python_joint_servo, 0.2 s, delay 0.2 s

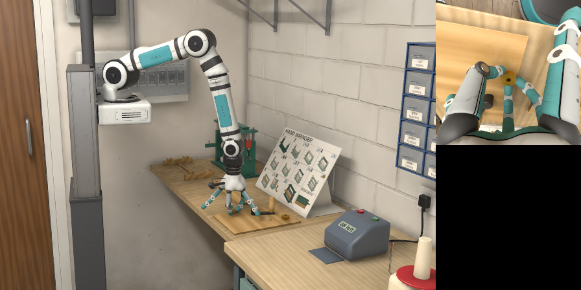R joints 33 63 104 0 14 -88, 450 -256 864, 0 0 -100, 58 82 0, 26, tips 0 -21 147, 108 -35 133, 12 17 147, -12 17 146, -111 -36 130. Torso joints 906. Base. Camera -77 -2045 1598, 24 94 -25, 97 -25 1
arm.servo_j([0.581, 1.095, 1.807, -0.007, 0.237, -1.532])
arm.gripper.move(0.026)
arm.move_thumb(0.000, -0.021, 0.147)
arm.move_index(0.108, -0.035, 0.133)
arm.move_middle(0.012, 0.017, 0.147)
arm.move_ring(-0.012, 0.017, 0.146)
arm.move_little(-0.111, -0.036, 0.130)
torso.move(0.906)
base.move(0.000, 0.000, 0.000)

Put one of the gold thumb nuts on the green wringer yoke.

arm.servo_j([0.581, 1.055, 1.834, -0.006, 0.250, -1.533])
arm.gripper.move(0.010)
arm.move_thumb(0.000, -0.009, 0.141)
arm.move_index(0.101, -0.033, 0.139)
arm.move_middle(0.006, 0.008, 0.142)
arm.move_ring(-0.007, 0.009, 0.142)
arm.move_little(-0.102, -0.033, 0.138)
